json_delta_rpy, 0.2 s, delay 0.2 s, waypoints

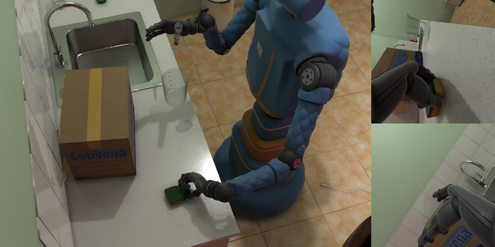R 540 -75 418, 65 75 12, 75 -66 4, 96, tips 17 -13 122, 29 106 124, 6 107 125, -18 107 121. L 583 385 23, 64 -5 -76, -2 100 -8, 41, tips 16 -20 125, 27 -83 129, 6 -73 126, -13 -40 67. Camera 789 1107 1601, -16 -54 -83, -96 28 0

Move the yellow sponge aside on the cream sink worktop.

{"right": {"position": {"x": 0.0, "y": 0.1, "z": 0.1}, "rotation": {"roll": 0.0, "pitch": -0.1, "yaw": 0.0}}, "left": {"position": {"x": -0.6, "y": 0.7, "z": -0.5}, "rotation": {"roll": 0.3, "pitch": -0.1, "yaw": 0.0}, "grip": 0.27, "thumb": {"thumb_x": 0.7, "thumb_y": -7.2, "thumb_z": -1.0}, "index": {"index_x": 0.4, "index_y": -1.1, "index_z": -0.4}, "middle": {"middle_x": 0.0, "middle_y": 7.2, "middle_z": -1.8}, "ring": {"ring_x": 0.1, "ring_y": -0.1, "ring_z": -0.5}}}
